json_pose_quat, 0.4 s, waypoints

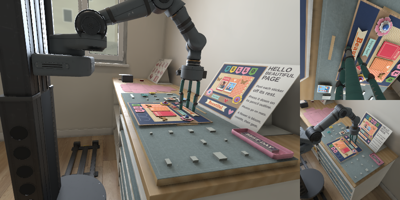R 603 -111 37, -1 -1 -100, -49 -87 1, 53. Base. Camera 220 -791 251, 26 93 -25, 97 -25 7
{"arm": {"position": [0.603, -0.111, 0.037], "rotation": [0.006, 0.967, -0.255, -0.005], "gripper": 0.053}, "base": [0.000, 0.000, 0.000]}

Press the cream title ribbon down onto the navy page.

{"arm": {"position": [0.597, -0.111, 0.046], "rotation": [0.006, 0.967, -0.255, -0.004], "gripper": 0.024}}
